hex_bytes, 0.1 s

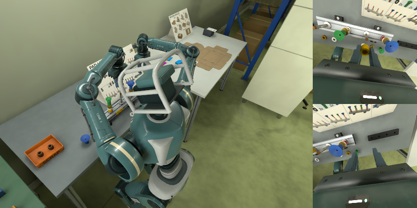R -47 693 1014, 0 100 0, 57 0 82, 46. L -176 686 840, 0 100 -1, 58 0 81, 25. Base. Camera 1734, 5 71 70, 100 -7 0

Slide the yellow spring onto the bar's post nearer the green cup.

80080080080080080095980580C836800800800FFF800800800
